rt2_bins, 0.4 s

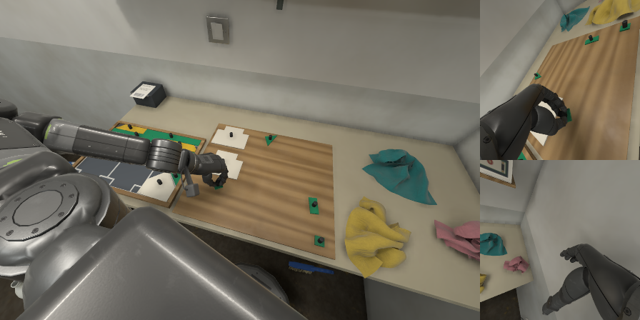R 348 -463 623, 0 0 -100, 87 -50 0, 96, tips 15 -12 123, 21 106 124, 4 106 125, -13 107 122, -28 104 102. L 278 279 74, 2 0 -100, -91 41 -2, 5, tips 15 -37 124, 24 -58 126, 7 -57 125, -11 -43 56, -22 -42 51. Base. Head 33 52. Camera 54 42 602, 51 34 -79, 55 -84 0

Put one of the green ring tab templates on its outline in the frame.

0 127 128 128 128 128 128 0 128 128 128 128 128 128 128 128 128 128 128 128 128 128 128 90 215 128 127 127 166 255 128 128 128 128 128 128 128 128 128 128 128 128 128 128 128 128 128 128 128 128
